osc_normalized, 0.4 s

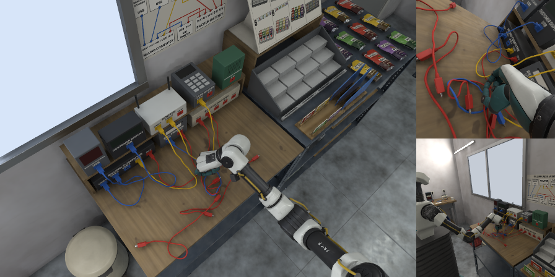R 571 -341 849, 0 -1 -100, 78 62 0, 0, tips 17 41 107, 19 52 108, 7 44 68, -10 42 60, -22 40 54. Base. Camera 327 85 1967, 26 -44 -86, -82 -57 5

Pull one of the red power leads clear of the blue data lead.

[-0.005, 0.031, -0.020, 0.003, 0.003, 0.241, 0.97, -0.005, -0.068, 0.007, -0.008, 0.073, 0.010, 0.000, 0.000, 0.035, 0.000, -0.003, 0.008, 0.003, 0.001, 0.009, 0.000, 0.000, 0.000]
